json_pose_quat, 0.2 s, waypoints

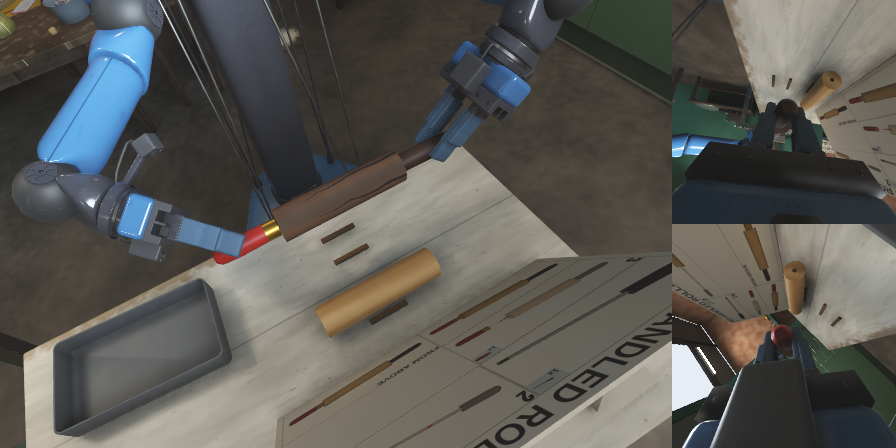R 466 -244 136, 63 67 -39, -55 4 -83, 25. L 494 52 139, -6 -71 -70, 100 -8 0, 25. Base. Camera 779 -218 541, -53 19 -83, 53 84 -14
{"right": {"position": [0.466, -0.244, 0.136], "rotation": [0.546, -0.687, 0.472, -0.086], "gripper": 0.025}, "left": {"position": [0.494, 0.052, 0.139], "rotation": [0.264, 0.676, 0.626, -0.286], "gripper": 0.025}, "base": [0.000, 0.000, 0.000]}

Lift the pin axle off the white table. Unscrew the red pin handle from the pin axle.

{"right": {"position": [0.466, -0.243, 0.137], "rotation": [0.579, -0.680, 0.428, -0.140], "gripper": 0.000}, "left": {"position": [0.493, 0.053, 0.140], "rotation": [0.266, 0.675, 0.625, -0.287], "gripper": 0.000}, "base": [0.000, 0.000, 0.001]}
